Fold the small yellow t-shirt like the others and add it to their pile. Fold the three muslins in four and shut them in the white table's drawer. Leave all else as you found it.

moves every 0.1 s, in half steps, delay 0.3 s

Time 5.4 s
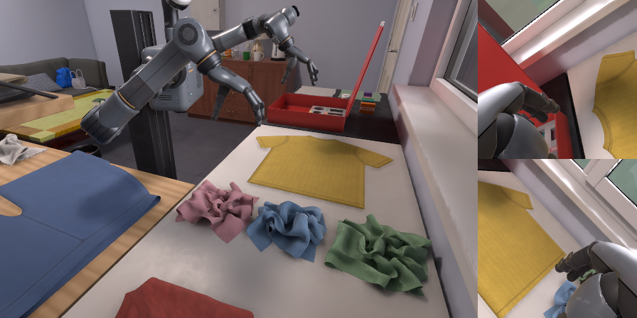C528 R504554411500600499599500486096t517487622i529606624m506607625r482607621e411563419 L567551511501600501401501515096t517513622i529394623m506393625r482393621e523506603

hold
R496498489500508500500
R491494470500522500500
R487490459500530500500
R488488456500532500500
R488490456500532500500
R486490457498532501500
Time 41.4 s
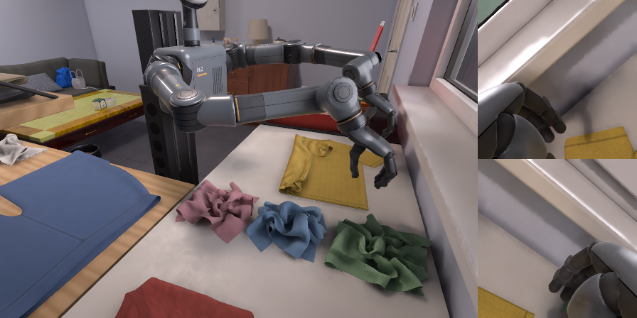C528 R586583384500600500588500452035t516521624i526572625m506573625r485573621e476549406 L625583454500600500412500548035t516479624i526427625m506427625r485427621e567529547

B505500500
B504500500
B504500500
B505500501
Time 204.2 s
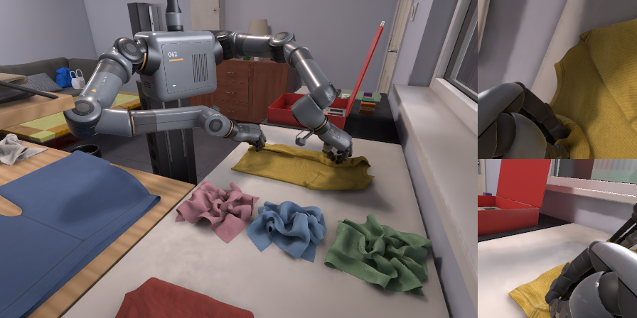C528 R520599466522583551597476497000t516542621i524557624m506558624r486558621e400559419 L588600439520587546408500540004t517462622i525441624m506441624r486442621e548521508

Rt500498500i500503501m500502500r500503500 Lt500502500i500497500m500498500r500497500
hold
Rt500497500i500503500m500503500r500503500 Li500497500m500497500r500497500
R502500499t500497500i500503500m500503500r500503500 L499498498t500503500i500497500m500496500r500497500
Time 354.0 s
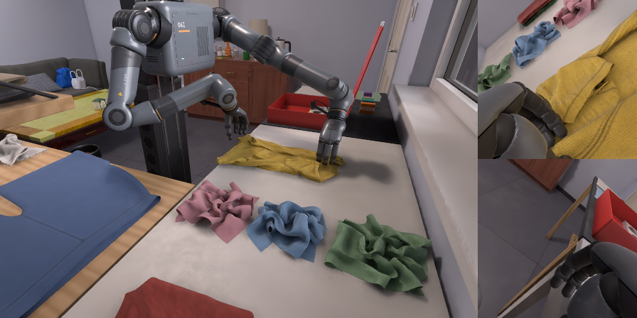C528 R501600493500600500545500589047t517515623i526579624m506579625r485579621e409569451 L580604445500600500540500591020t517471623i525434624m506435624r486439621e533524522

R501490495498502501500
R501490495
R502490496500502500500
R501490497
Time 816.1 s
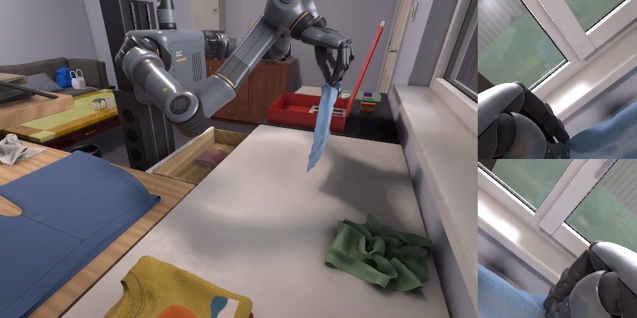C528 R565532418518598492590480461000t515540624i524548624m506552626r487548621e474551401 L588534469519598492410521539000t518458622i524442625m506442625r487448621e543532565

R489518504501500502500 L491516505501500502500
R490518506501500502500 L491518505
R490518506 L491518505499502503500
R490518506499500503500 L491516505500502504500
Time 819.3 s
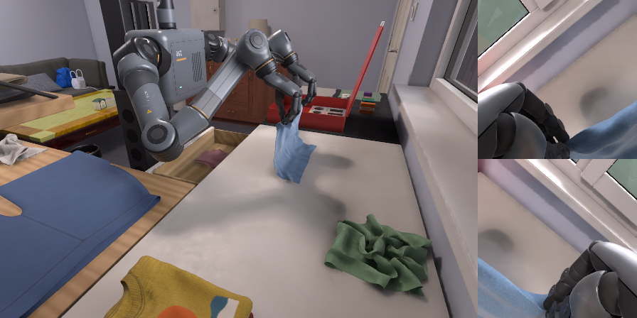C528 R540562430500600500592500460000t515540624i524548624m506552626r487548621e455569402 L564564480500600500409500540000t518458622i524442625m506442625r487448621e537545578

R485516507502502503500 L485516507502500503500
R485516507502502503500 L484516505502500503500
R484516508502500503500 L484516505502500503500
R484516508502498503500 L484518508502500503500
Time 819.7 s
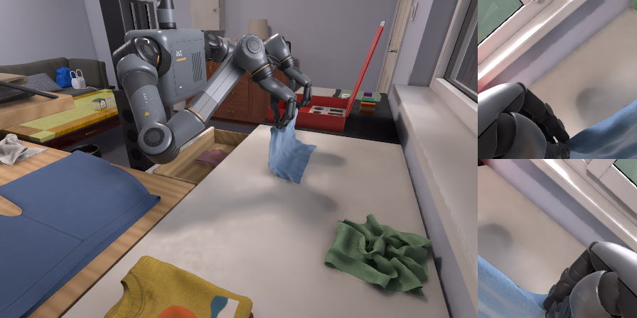C528 R536566431497600501592503460000t515541624i524548624m506552626r487548621e453571402 L560568482498600501409497540000t518458622i524443624m506442625r487448621e536547579

R484518505502500503500 L484518508500500504500
R485516507500500504500 L485516507500500504500
R484516508500500504500 L485516507502500503500
R484516508502500503500 L485516507502500503500
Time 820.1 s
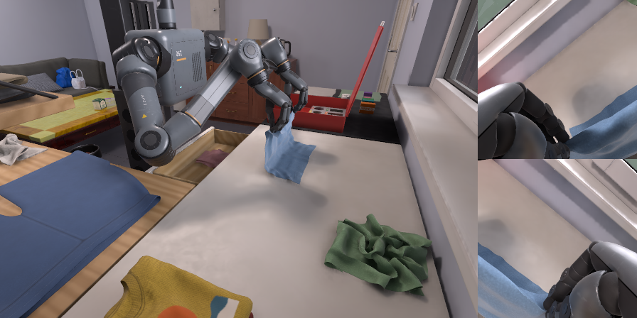C528 R533570433494600502591506460000t515541624i524548624m506552626r487548621e449573403 L556572483495600503409494540000t518458622i524443624m506442625r487448621e534548581

R484516508502500503500 L484516508502500503500
R485516507502500503500 L485516507502500503500
R490510503 L490510503
hold
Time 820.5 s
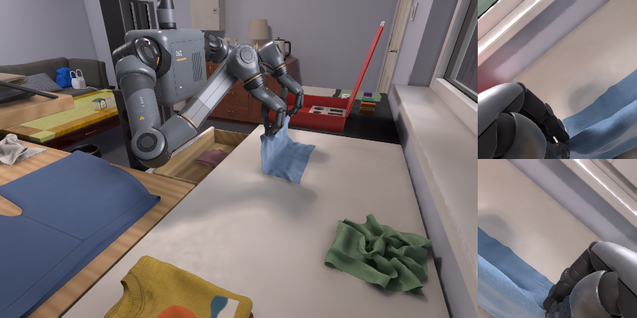C528 R529574434492600503591509460000t515541624i524548624m506552626r487548621e447575403 L553575485492600503409492540000t518458622i524443624m506442625r487448621e533550582

L500500500
hold
hold
R509504495499500503500 L508504498501500502500
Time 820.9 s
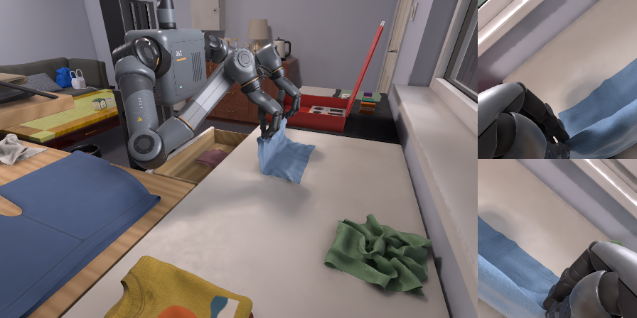C528 R528575435491599504591510460000t515541624i524548624m506552626r487548621e445576404 L551577486491600504409490540000t518458622i524443624m506443625r487448621e533551582

R516508492501500506500 L513508494501500506500
R518510491503500505500 L515510491501500506500
R520508490502500503500 L516508492503500505500
R518508491502500503500 L515508493503500505500
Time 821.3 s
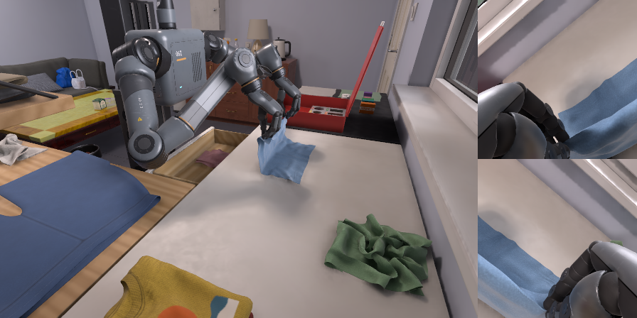C528 R529576434489599504591512460000t515541624i524548624m506552626r487548621e447575404 L552578485490599505409489540000t518458622i524443624m506443625r487448621e533551582

R518510491503500505500 L515508493500500504500
R518510491501500506500 L516510492500500504500
R518508491500500504500 L516510492503500505500
R518510491502500503500 L514510492503500505500
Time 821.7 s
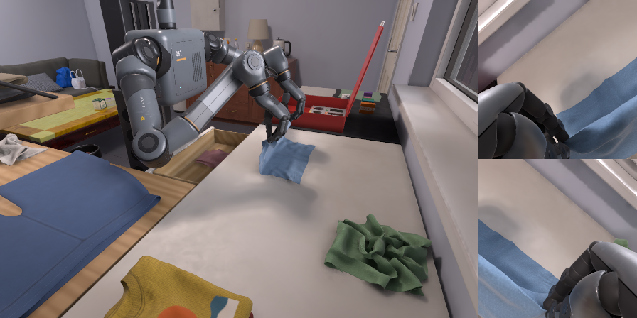C528 R533578433485599506590516460000t515541624i524548624m506552626r487548621e449575404 L556580484485599506410484540000t518458622i524443624m506443625r487448621e534551579

R518510491503500505500 L514508492502500503500
R516510492 L514510492502500503500
R515514493 L513514494
R513516494501500502500 L511514496
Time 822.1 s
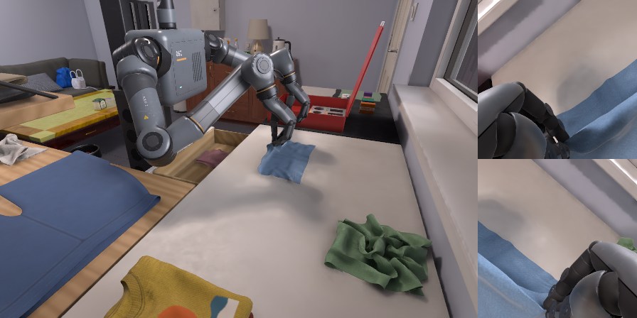C528 R537580431481598508590520461000t515541624i524548624m506552626r487548621e452574405 L559582482482598508410480539000t518458622i524443624m506443625r487448621e535551576

R512516493 L511514496501500502500
R513514494 L510514494
R515514493 L510514494
R514514492499500503500 L510514494499500503500
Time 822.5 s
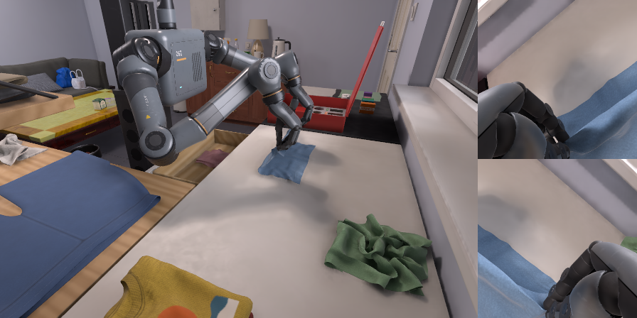C528 R540583429480597509589522461000t515541624i524548624m506552626r487548621e453574405 L562585481480598509411478539000t518458622i524443624m506443625r487448621e535552575

R512516493 L511514496
R513516494501502502500 L511514496
R513516494 L511514496
R511516496500500500500 L509514495
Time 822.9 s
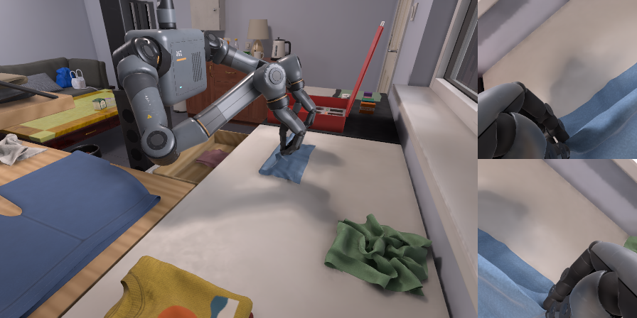C528 R543586427478597509589523461000t515541624i524548624m506552626r487548621e454573405 L564588479478597509411476539000t518458622i524443624m506443625r487448621e535553573

R508516498 L507514496
R505516497499500498500 L505514497499500498500
R505514497498500497500 L505514497
R507514496 L505514497499500498500
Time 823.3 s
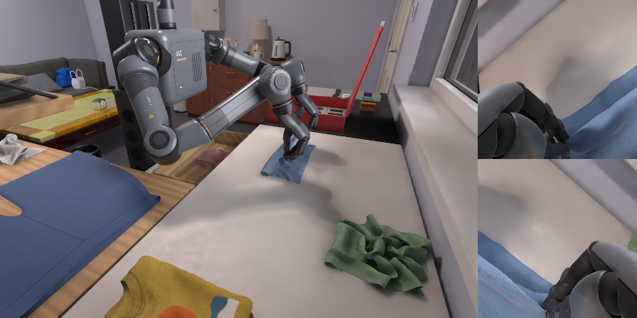C528 R546590426478597509589524461000t515541624i524548624m506552626r487548621e455573406 L566591478478597509411476539000t518458622i524443624m506443625r487448621e535553572

R507516496499500498500 L507514496
R507516496 L507514496498500497500
R505516497499500498500 L505514497
R504508500
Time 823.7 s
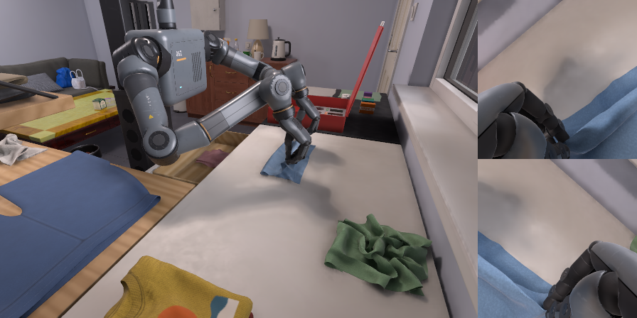C528 R547593425479597508589522460000t515541624i524548624m506552626r487548621e454574406 L568595478479597509411477539000t518458622i524443624m506443625r487448621e535555572

hold
R500500500
hold
L500502500
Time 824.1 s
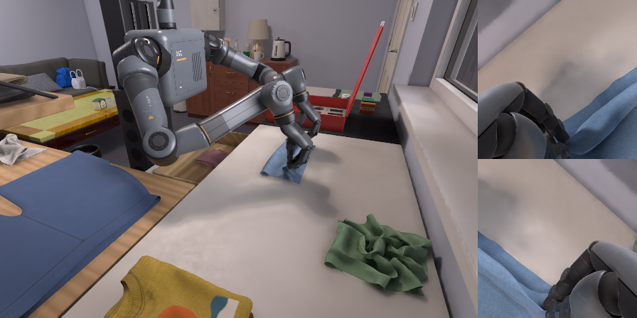C528 R548596425480598508589521460000t515541624i524548624m506552626r487548621e454574406 L569597477480598508411479540000t518458622i524443624m506443625r487448621e534555572

R496504500501500497500e491498493 L498506501501500497500
R494510501500500496500 L495510503500500496500e500498507
R494514501499500494500 L493512504500500496500
R495514503499500494500 L495512503499500494500
R495512503499500494500 L494512501497500495500
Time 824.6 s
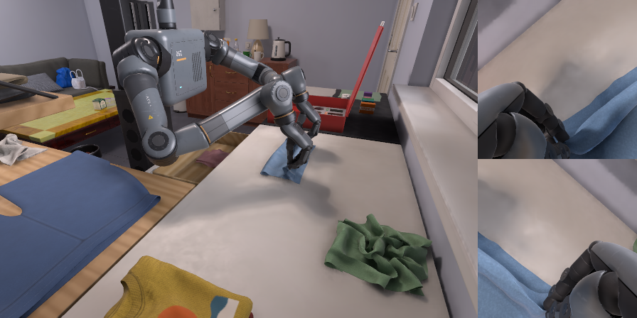C528 R548597425481598508590520460000t515541624i524548624m506552626r487548621e452575405 L568598477482598508410480540000t518458622i524443624m506443625r487448621e534555572

R495512503497500495500 L494512501497500495500
R495508503497500495500 L494510501497500495500
R494508501499500494500 L495508503497500495500
R494510501499500494500 L493508504497500495500
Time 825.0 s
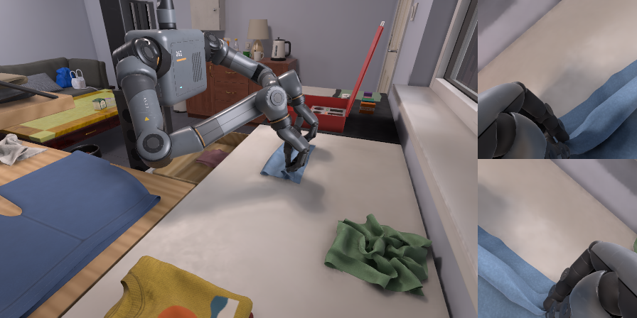C528 R547600425486599507590516460000t515541624i524548624m506552626r487548621e449576406 L567601478486599507410484540000t518458622i524443624m506443625r487448621e533557574

R495508503497500495500 L494508501500500496500
R497506502 L496506500501498497500
hold
hold
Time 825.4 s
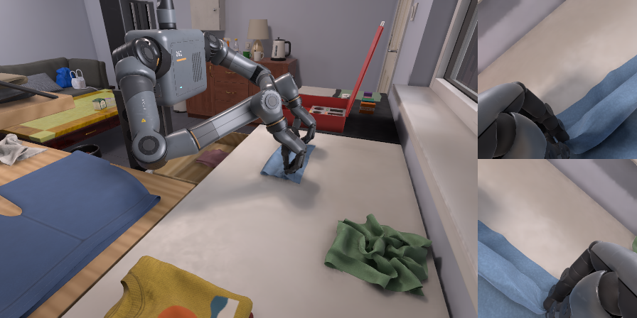C528 R546602426490599505591511460000t515541624i524548624m506552626r487548621e445577406 L566603478490599505409489540000t518458622i524443624m506443625r487448621e532558576

hold
hold
R500500500500500496500 L501502502497502495500
R498502501498500492500 L501506502495502491500
R498504501497500490500 L498506501494500490500
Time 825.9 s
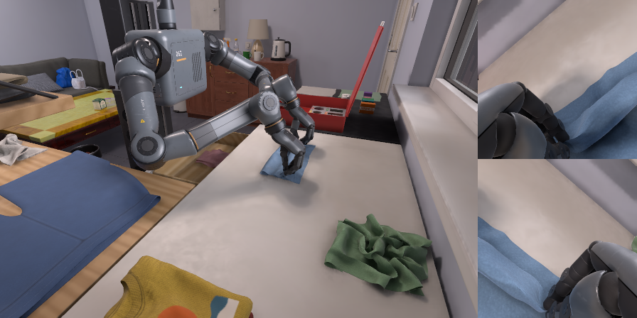C528 R546602426491599504591510460000t515541624i524548624m506552626r487548621e445578406 L566603478490599505409489539000t518458622i524443624m506443625r487448621e531558576

R498506501497500490500 L497504499496500489500
R497506499495500491500 L498508501496500489500
R498506501495500491500 L498508501495500491500
L498506501497500495500
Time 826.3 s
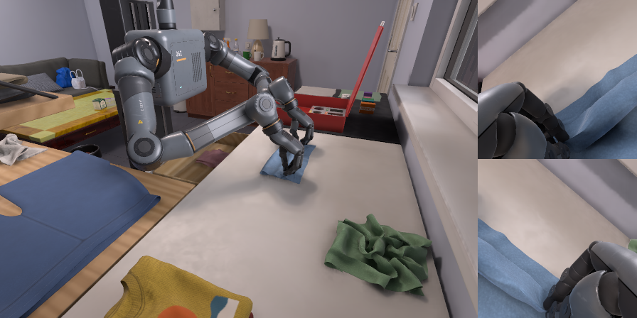C528 R546603426497600502592503460000t515541624i524548624m506552626r487548621e442579406 L566604478498600501409498541000t518458622i524442625m506443625r487448621e530560578

R500506500
hold
hold
R502506499t507536481i499485492m500487493r500501500 L503506501t503472486i498519492m500511495
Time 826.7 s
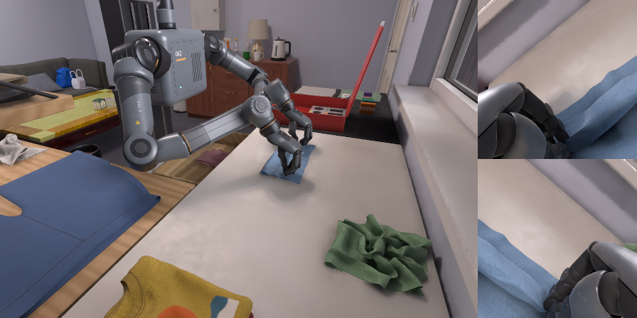C528 R546603426502600499592498460000t515541624i524548624m506552626r487548621e440579406 L566604478503600498409503541000t518458622i524442625m506443625r487448621e529561579

R503508498t504523490i499492496m500492495r500502500 L504506500t501485494i499511496m500506497r500497500
R505508497t502502498i501506500m500503498r499508500 L504506500t499501500i500502499m500500499r499493500
R505508497501500502500t502500499i500505501m500501498r500504500 L506506499501500502500t499507502i500499500m500498500r499493500
Rt503494500i501511502m500506499r499508500 L505506497t499511502i500496500m500496500r499493500
R504506500t503496500m500503500r500503500 L505506497t499510501r500497500
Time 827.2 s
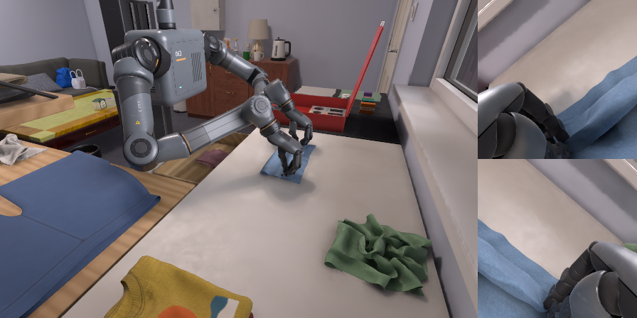C528 R546603426502600499592498460000t515540624i524549623m506553625r487551621e440579406 L566604478503600498409503541000t518458622i524442625m506443624r487446621e529561579

R504506500501500502500t503490500i501512500m500508500r499508500 L504506500501500502500t499511501i501493500m500493501r500496500
R504506500t502494500i501508500m500502500r500503500 L504506500t499510501r500498500
R504506500501500502500t501489500i501511500m500507501r499506500 L503506498502500503500t499512501i501493500m500492501r500496500
R504506500t500491500i501508500m500504501 L503508498t499511500i500497500m500493500r500496500
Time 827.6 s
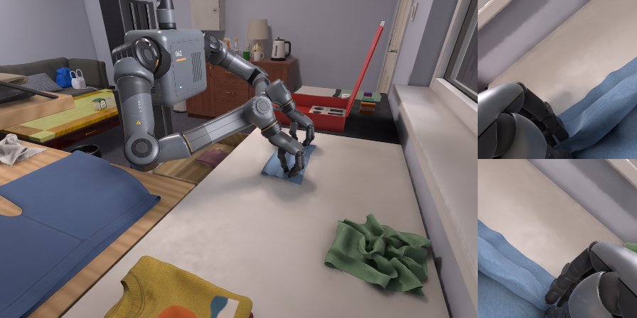C528 R547604425501600500592499460006t517536623i525559624m506558624r486558621e441579406 L567605478503600499409503541011t517466623i525439624m506439624r486439621e529561579

R503506498501500502500t500489500i501508500m500506500r500505500 L503508498t499512500m500492500r500496500
R503508498t500490500i501507500m500507500r500505500 L503508498t500512500i500497500m500492500r500495500
R503508498501500502500m500507500 L504508500t500510501i500496501
R503508498t499493501i500505501m500508501r500504500 L504508500499500503500t500509501i501494501m500494501r500496500
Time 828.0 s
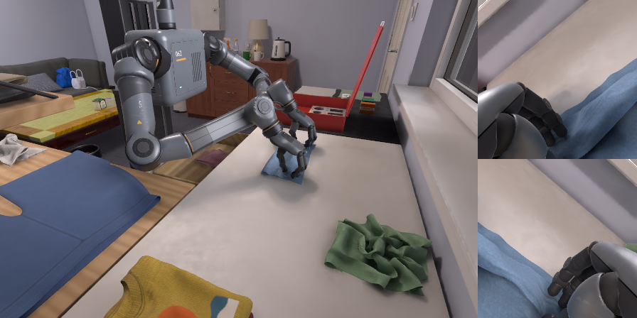C528 R548604425501600500592500460022t518527623i526569624m506563624r486564621e442579406 L568605477501600500409502541025t516475623i525434624m506432624r486434621e529561578

R503508498t499504500i500501500m500500501r500498500 L504508500t500504501i500498501r500499500
R503508498t500516497i499493499m500495499 L504510500t501498500i500501500m500499500r500503500
R503510498t501526494i499488498m500491498 L506510499i500500499r500502500
R504510500502500503500t501519495i499490498 L506510499i500497500m500501500r500498500
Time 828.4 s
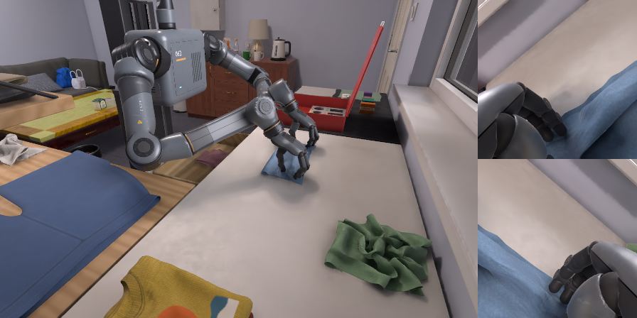C528 R548604425501600500592500460033t518521623i526572624m506569624r486568621e442579406 L569605477501600499409501541036t516482623i526431625m506426624r485430621e530561577

R504508500t500505499i500496500m500497500r500498500 Li500495501m500501501r500495500
Rt500495502i500501501m500499501r500496500 L503510501503500501500
Rt499492504i500503502 Lt500498501i500496501
Rt499493503r500496500
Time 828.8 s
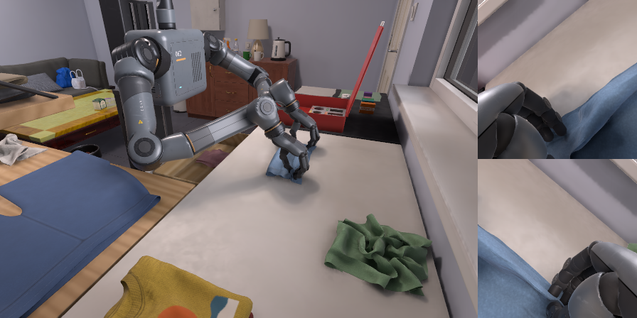C528 R549604425500600501592501460001t518543618i525561622m506560622r486564621e443579406 L569605477500600499409501541035t517481623i526430624m506427624r485429621e530560577

Rt499495502i500504501m500500501 Li500495500
Rr500497500 Lt500499500
Rt500497501i500504501m500500501
Rt500496501 Li500498500
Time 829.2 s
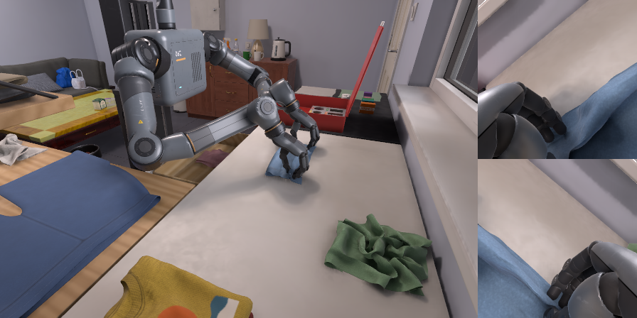C528 R549604425500600501592501460009t517535622i525562623m506560623r486560621e443579406 L569604476501600500409501541035t517479624i526428625m506427625r485427621e530560577

Lm500499501
R499508498m500501501r500501500 Lt500501500i500497500m500497501r500498500
R497508499t500495501i500504501m500504501r500505501 L498510501
R496508500t500493501i500504501m500507501r499509500 L497508502t500503499i500496500m500495500r500497500
R494508501t499490501i501508501m500511501r499510500 Lt500504499m500495500
Rt499493501i500505501m500508501 L497508502t500506500i500496500m500494500r500497500
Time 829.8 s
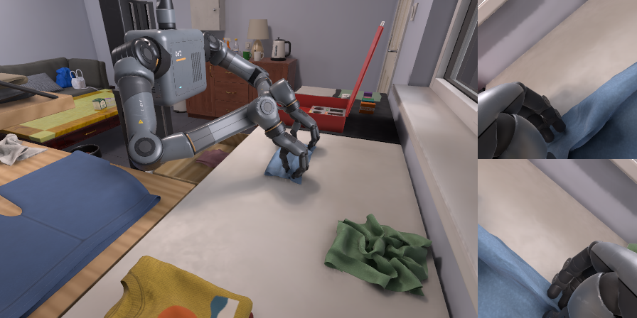C528 R549604425500600501592501460013t517533622i525564623m506560624r486559621e443579406 L569604476501600500409501541037t517479624i526425625m506427625r485426621e530560577

R496508500t499489501i501509501m500512501r499508500 L497506502t500505501m500494501
R496508500t500493501i501506501m500508501r500504500 Lt500504501i500496501m500493501r500497500
R497508502t500489500i501510501m500512500r499506500 L498508501t500504500
R497508502t500494499i501506500m500507500r500502500 L497508502t500506500i500497500m500494501r500497500
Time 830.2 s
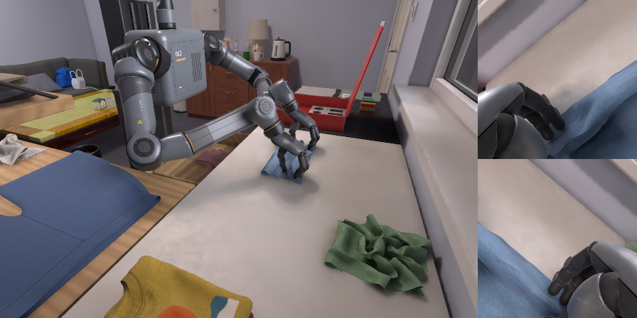C528 R548604425500600501592501460027t517525623i526569624m506568624r485569621e442579406 L568605477501600500409501541045t517483623i526421624m506423624r485423621e530561577

R495508503t500490499i501510500m500509500r500505500
R496508500t500497500 L498508501t500505500i500497500m500494501r500497500
R496508500t500498500i501509500m500507500r500505500 L497506502t500504500i500497500
R496506500t500498500i501509500m500507500r499506500 L497506502t500505500i500496500m500493501r500497500
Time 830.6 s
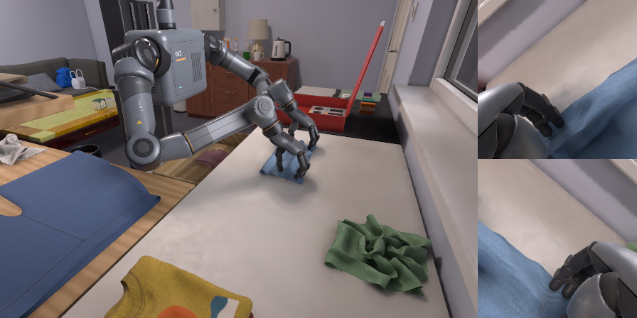C528 R547604426500600501592500460045t516515623i526576625m506579624r485575621e441579406 L568605477501600500409501541053t517488624i527418625m506418625r484420621e529561578

R497508502m500506500 L498508501t500502500m500494500
R497508502t500496500i501507499m500506500r500505500 L498508501i500499500m500494500r500496500
R497506502 L497506502i500501500
R497506502t500495501i501505500m500505501r500504500 Lt500501500i500499500m500494500r500497500
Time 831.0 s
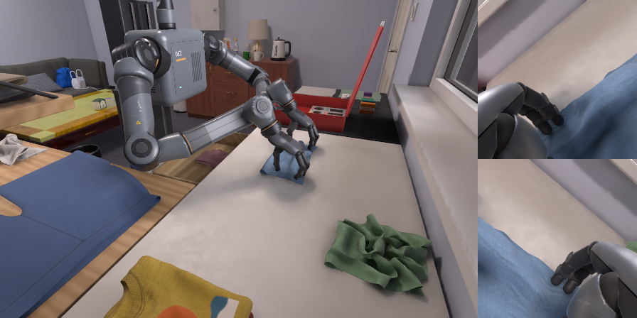C528 R546604426500600501592500460058t516512623i527586625m506586624r484581621e440579406 L567604477501600500409501541062t517493624i527414625m506414625r484417621e529561578

R497506502 L498508501t500502500r500498500
R497506502t501496500i500497501m500503501 L497508502
R498508501i500498501m500503501 L499506503m500498501
Rt501512500i499492501m500496501r500498500 L501506502t500502500
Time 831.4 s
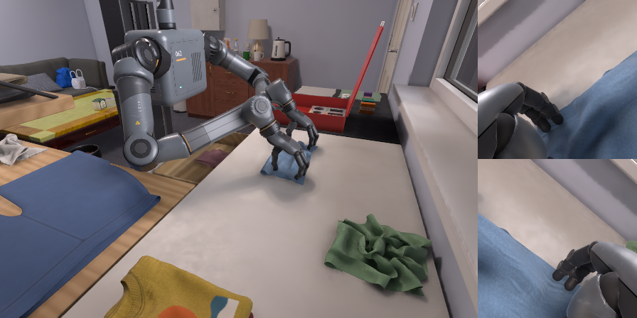C528 R545604426500600501592500460067t516507624i528592624m506590624r484586621e440579406 L566605478501600500409501541064t517493624i527413625m506410624r484414621e529561578

Rt501526498i499486500m500492500 Lt500501500i500499500m500497501
Rt502533495i499481499m500489499 L500508500t500494500i500502500m500501500r500503500
Ri499484498m500488499r500495500 Lt501488500i500506500m500503500
Rt500510497i499489498m500488499r501490500 Lt501482499i499509500m500505500
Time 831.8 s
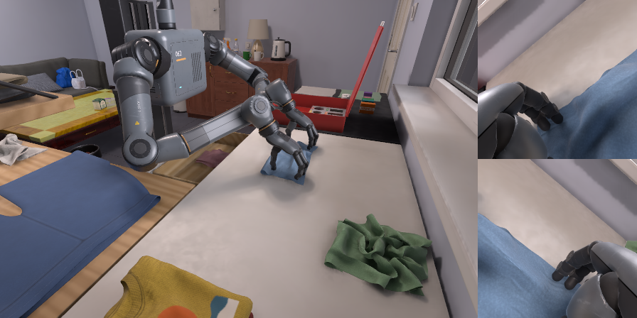C528 R545604426500600501592500460062t517511624i527588625m506590624r484586621e440579406 L566605478501600500409501541067t517494624i527412625m506409624r484413621e529561579

Rt499498501m500491500r501486500 Lt501486499m500506500r500503500
Rt499493503i500499501r501488500 Lt500493499i500505500m500506500r500505500
Rt499492503m500497501r501492500 Li500504500m500506500r501507500
Rr500495500 Lt500501500m500505500r501507500
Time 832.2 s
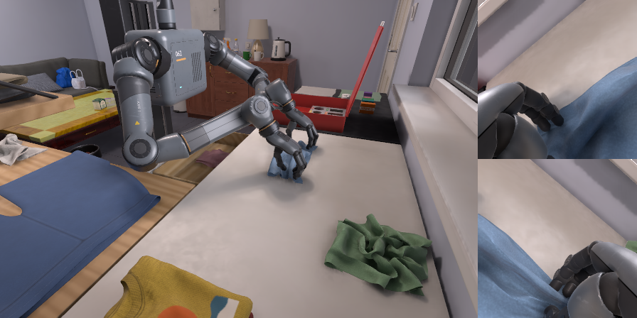C528 R545604427500600501592500460018t519538619i526570623m506575623r485578621e440579406 L566605478501600500409501541050t517482623i527418625m506412624r484416621e529561578

Rt499496501m500498501r500497500 Lt500502500
Rr500497500 Lt500502501r500503500
Lr500502500
hold
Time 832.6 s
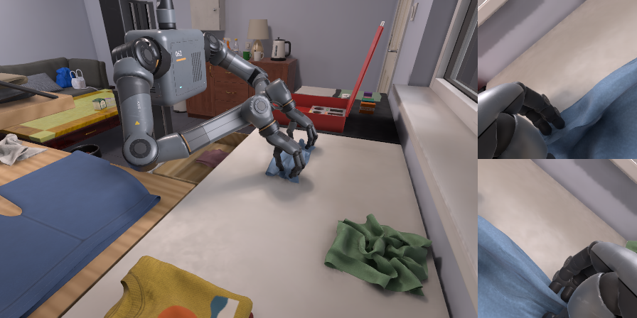C528 R545604427500600501592500460024t517530623i526569624m506571624r486568621e440579406 L566605478501600500409501541042t517478623i526421625m506418624r485423621e529561578

Rt500499500r500499500 Lm500502500r500502500
Rt500498500 Lt500502500i500502500
R500506500 L501506502
R500506500500500504500 L501506502502500503500
hold
R500506500502500503500 L498504501502498503500
R500506500503500505500
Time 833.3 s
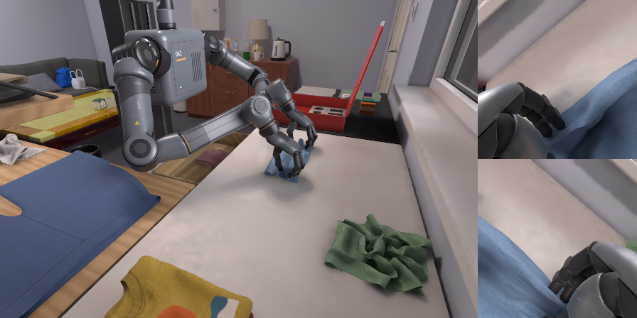C528 R545604427500600501592501460026t517527623i526569624m506570624r486565621e440579406 L566605478501600500409501541042t517480623i526422625m506420624r485427621e529561578

R500504500 L500506500502500503500t500505501i500498500r499493500
Lt500511501i501492500m500494501r499488500
R500506500502500503500 L500504500t500512500i501488500m500490501r499487500
L500504500502500503500i501487499m500490500
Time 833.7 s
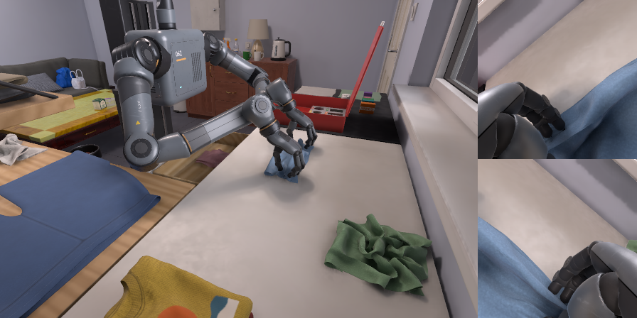C528 R545604427498600502592503460026t517527623i526569624m506570624r486565621e441579406 L566604478500600500408500540043t517481623i526422625m506420624r485427621e529561578

R500506500500500504500 Li501491499m500492500
R500504500 Lm500494500
Li500502501
Li500505501m500497501
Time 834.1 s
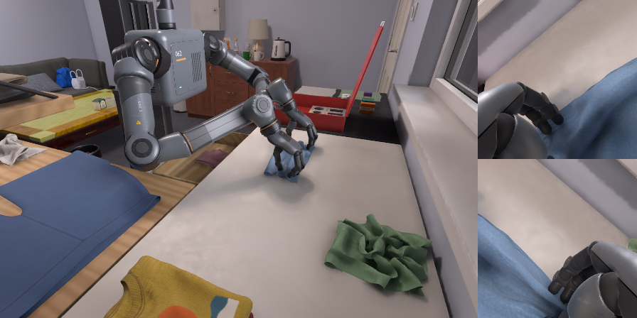C528 R545604427497600502592504460026t517527623i526570624m506570624r486565621e441579406 L566604478499600501409498540065t517493624i527410624m506413624r484413621e529561578

Lm500498501
Lm500499501
R500506500 Li500502500
Lm500500501
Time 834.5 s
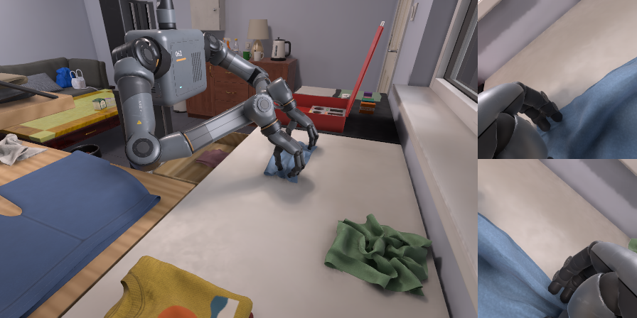C528 R545603427496600502592505460026t517527623i526570624m506570624r486565621e442579406 L566604478499600501409498540067t517493624i527411625m506410624r484413621e529561578

Li500502500
Li500501500m500501501
Li500499500
Li500499500m500501500
Lm500502500
Rt500499500i500501500r500501500 Lt500502500i500498500m500499500r500498500
Rt500497500i500502500m500501500r500503500 L498504501m500499500
Rt500494500i500504500m500504500r499508500 L497504502t500504500i500497500m500497500r500496500
Rt500493501i500505501r499508500 L497504502
Rt500494501i501507501m500506501r499508500 L497504502t500504500i500496500m500496501r500496500
Ri501507501m500506501 L497504502r500498500
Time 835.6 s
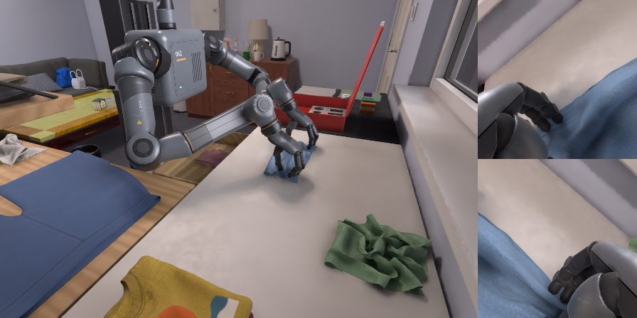C528 R545604427496600502592505460028t517525623i526570624m506570624r486567621e442579406 L566604478499600501409498540068t517495624i527411625m506410624r484411621e529561578

Rt500496500i501509501m500507501r500504500 L495504503t500504500i500496500m500495500r500497500
Rm500506500
Rt500496500i501508500m500506500r500503500 L497506502t500503500i500497500m500495500r500496500
Ri501507500m500505500 L497504502t500502500m500496500
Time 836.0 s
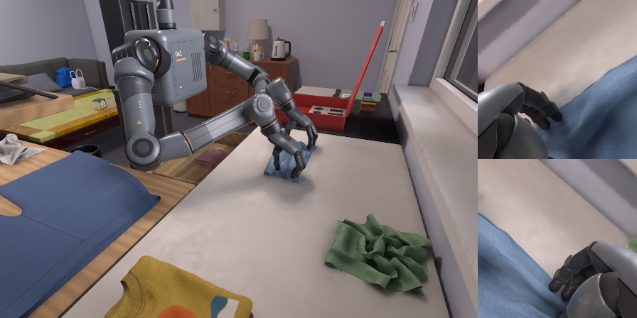C528 R545603427496600502592504460040t517518624i526575625m506575624r485576621e442579406 L565604478499600501409498540076t517499624i528407625m506406625r483407621e529561578

Rt500496500i501508499m500506500r500504500 L497504502t500503500i500497500m500494500r500496500
L497504502
Rt500496500i501506500m500505500r500504500 Lt500504500i500497500m500494500r500497500
L498504501
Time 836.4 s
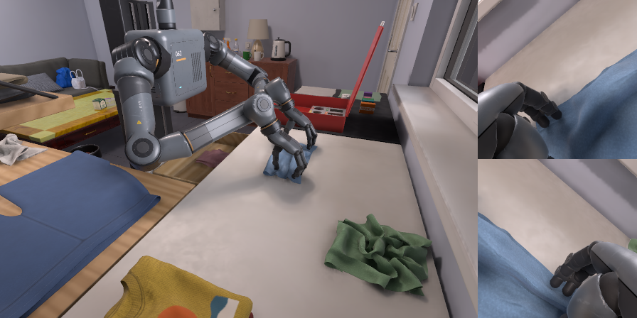C528 R545603427496600502592504460051t517514624i527582625m506582624r485579621e442579406 L564604479498600501409498540083t517503624i528404625m506402625r483403621e529561579

Rt500496500i500504500m500505501r500503500 L497504502t500503500i500497500m500495500r500497500
Rm500504501 L497504502t500503500
Rt500497500i500504500m500506501r500503500 L497504502t501505498i500497499m500495499r500496500
Rr500503500 L497504502t501506498
